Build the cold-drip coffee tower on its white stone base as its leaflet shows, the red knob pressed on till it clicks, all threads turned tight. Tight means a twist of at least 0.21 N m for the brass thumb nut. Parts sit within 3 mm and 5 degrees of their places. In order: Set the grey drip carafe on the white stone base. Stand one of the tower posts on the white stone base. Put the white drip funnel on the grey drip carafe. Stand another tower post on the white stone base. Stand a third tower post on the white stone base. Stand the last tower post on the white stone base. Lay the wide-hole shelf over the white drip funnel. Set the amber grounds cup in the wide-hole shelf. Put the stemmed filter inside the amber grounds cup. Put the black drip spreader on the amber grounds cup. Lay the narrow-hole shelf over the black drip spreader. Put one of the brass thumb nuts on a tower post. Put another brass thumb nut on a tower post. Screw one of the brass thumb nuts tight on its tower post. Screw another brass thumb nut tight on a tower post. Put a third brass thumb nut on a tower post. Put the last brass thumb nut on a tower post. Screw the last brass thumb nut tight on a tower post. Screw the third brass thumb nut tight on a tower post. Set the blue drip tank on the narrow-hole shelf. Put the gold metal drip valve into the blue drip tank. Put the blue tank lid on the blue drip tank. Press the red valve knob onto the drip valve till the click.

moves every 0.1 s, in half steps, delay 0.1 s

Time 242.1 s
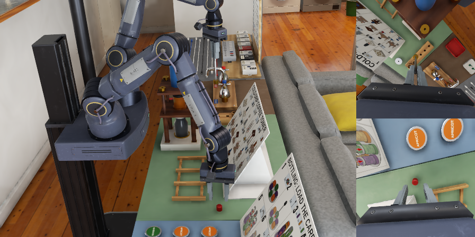C527 R520720527500600500402500522041e489595556 L530643669501600500446501584007e459564697

L442404468
L442404468
L439408466
L433414463
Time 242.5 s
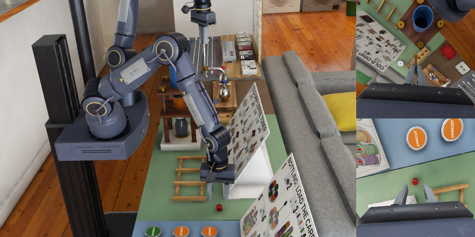C527 R520720527500600500402500522041e489595556 L519624662500600500446501584007e449562699

L425424458
L417436456
L416460458
L418480459
